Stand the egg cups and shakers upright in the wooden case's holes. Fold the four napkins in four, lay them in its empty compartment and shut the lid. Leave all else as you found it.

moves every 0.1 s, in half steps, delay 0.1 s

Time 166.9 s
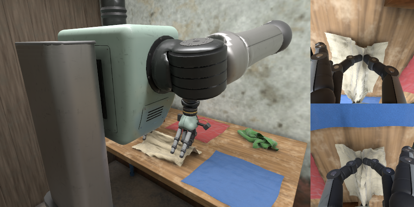C519 R534613437500600500435500424000t500491643i523589640m500508644r477587641e588504404 L493614473500600500565500576000t500511643i523415643m500494643r477422645e441509513

R493460492 L492458491e492472497
R493458492 L492458491e487474498
R496458493 L494460490e487474498
R495458491 L494460490e487474498
R495458491 L494458490e489472496
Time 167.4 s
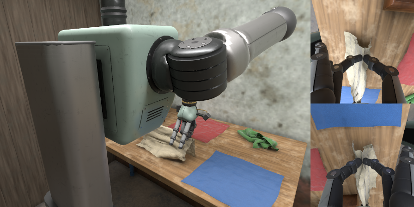C519 R533602435500600500435500424000t500490643i523589640m500508644r477587641e588495401 L491602471500600500565500576000t500511643i523415643m500494643r477422645e438501512

R493460492 L494458490e490472495
R495462494 L495462491e491462492
R496470495 L496470493e492460491
R498480494 L498480494e493470492
L499490496e496484498
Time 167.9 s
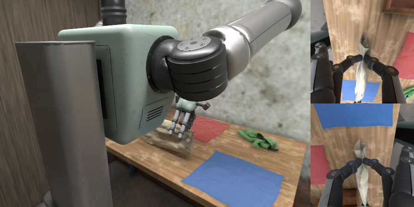C519 R532592434500600500435500424000t500490643i523589640m500508644r477587641e587488398 L490592470500600501565500576000t500511643i523415643m500494643r477422645e436492509

R499496498
L499500498
L499500498499500498500
hold
hold
